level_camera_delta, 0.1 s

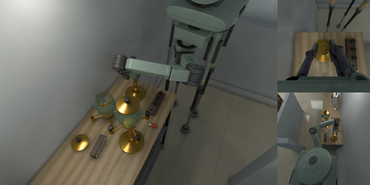R -35 764 780, 26 84 48, 88 -1 -48, 35. Base. Camera 922, -1 76 65, 100 1 0

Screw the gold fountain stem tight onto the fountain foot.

R500502500500511500488 B500500500
